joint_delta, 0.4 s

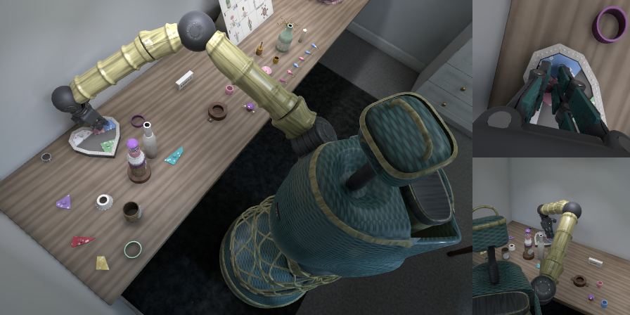R joints 120 31 28 75 122 76 -29, 843 -432 54, -21 -24 -95, -76 65 1, 13. Torso joints 532. Base. Camera 538 294 1154, -19 -45 -87, -98 8 17

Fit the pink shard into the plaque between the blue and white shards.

R500501500499498500494497 B500500500
